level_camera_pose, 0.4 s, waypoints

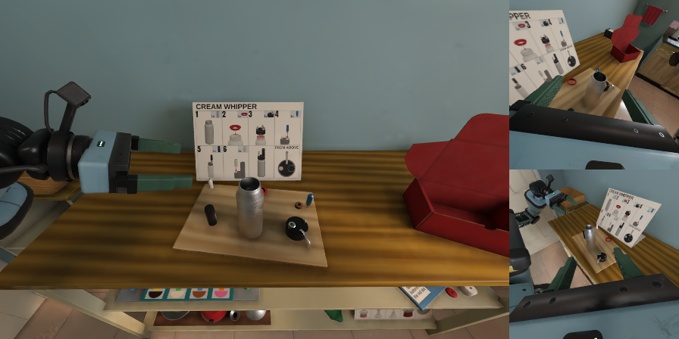R 304 74 105, -73 44 52, 52 -14 84, 70. L -141 184 256, 82 38 43, 46 -2 -89, 110. Base. Head 0 38. Camera 461, 0 62 79, 100 0 0
R576518276427544552552486584070 L465546314582538543546498411110 B500500500 E500500

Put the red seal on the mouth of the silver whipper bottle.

R565536293428555543540482590008 L473569313588521542543499410110
